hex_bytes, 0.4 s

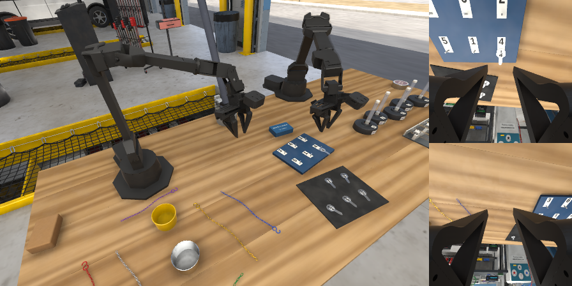R 68 422 562, 19 95 -24, 77 1 64, 36. L 384 454 613, 12 98 -17, 84 -1 54, 36. Camera 566, -3 64 77, 100 5 0

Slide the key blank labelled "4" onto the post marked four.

80080080080080080075A80E7F17E981481480174C
